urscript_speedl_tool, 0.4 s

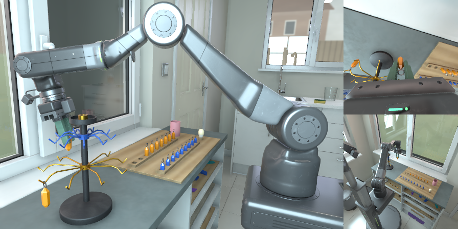R -307 223 693, 28 96 -2, 6 0 100, 16. Base. Camera 381, 1 19 98, 100 -3 0

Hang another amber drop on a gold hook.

speedl(in_tool([0.097, -0.210, -0.017, -0.11, 0.00, -0.33]), a=5)
rq_move(254)
set_base([0.000, 0.000, 0.000])
